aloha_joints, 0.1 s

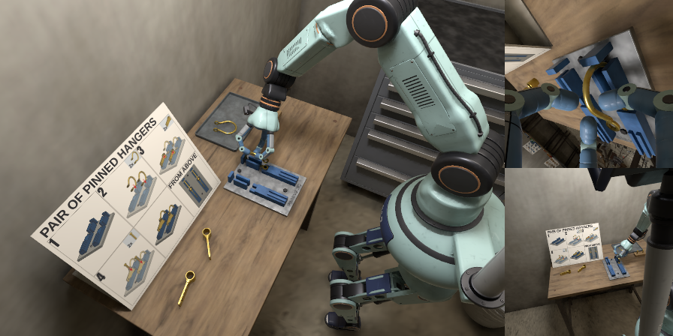R joints 28 35 103 52 56 99, 465 -87 65, 18 59 -79, -93 -16 -33, 23, tips 0 -20 132, 17 10 133, -17 9 132. Torso joints 255. Base. Camera 343 540 861, 12 -59 -80, -98 -20 1
[0.480, 0.609, 1.796, 0.909, 0.984, 1.721, 0.16, 0.000, -0.020, 0.132, 0.017, 0.010, 0.133, -0.017, 0.009, 0.132, 0.255, 0.000, 0.000, 0.000]

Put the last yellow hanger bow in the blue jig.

[0.482, 0.606, 1.794, 0.905, 0.989, 1.725, 0.16, 0.000, -0.020, 0.133, 0.017, 0.009, 0.132, -0.017, 0.010, 0.132, 0.255, 0.000, 0.000, 0.000]
